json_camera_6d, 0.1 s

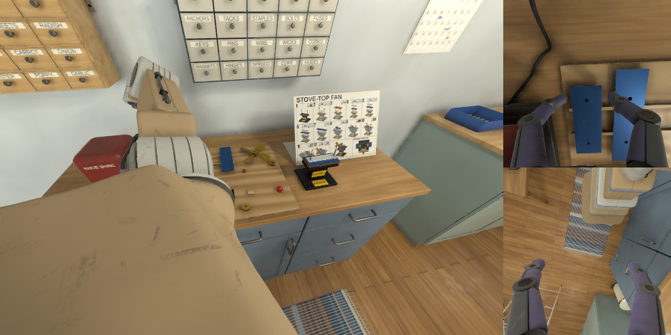R 331 286 81, 0 74 67, -42 -61 67, 126, tips 0 -74 146, 0 74 147. L -366 -76 791, -1 68 74, 98 -13 14, 63, tips 0 40 146, 0 -39 147. Base. Head 65 42. Camera 521, 0 -74 -67
{"right": {"position": [0.331, 0.286, 0.081], "rotation": [-0.907, 0.281, -0.314, -0.421, -0.610, 0.671], "gripper": 0.126, "thumb": [0.000, -0.074, 0.146], "index": [0.000, 0.074, 0.147]}, "left": {"position": [-0.366, -0.076, 0.791], "rotation": [-0.192, -0.725, 0.661, 0.981, -0.134, 0.138], "gripper": 0.063, "thumb": [0.000, 0.040, 0.146], "index": [0.000, -0.039, 0.147]}, "base": [0.000, 0.000, 0.000], "head": [1.134, 0.735]}

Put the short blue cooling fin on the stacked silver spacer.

{"right": {"position": [0.331, 0.286, 0.081], "rotation": [-0.907, 0.282, -0.313, -0.421, -0.610, 0.671], "gripper": 0.126, "thumb": [0.000, -0.074, 0.146], "index": [0.000, 0.074, 0.147]}, "left": {"position": [-0.367, -0.077, 0.791], "rotation": [-0.190, -0.729, 0.657, 0.982, -0.131, 0.139], "gripper": 0.063, "thumb": [0.000, 0.040, 0.146], "index": [0.000, -0.040, 0.146]}, "base": [0.000, 0.000, 0.000], "head": [1.134, 0.735]}
